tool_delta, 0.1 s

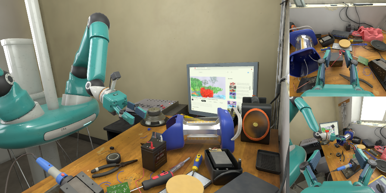R -363 77 416, 85 7 51, 51 6 -86, 96. L -43 191 562, 69 34 -64, -69 4 -72, 41. Camera 1101, -2 23 97, 100 9 0

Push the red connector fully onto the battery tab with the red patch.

R500500500500500500500 L512490480495482502507
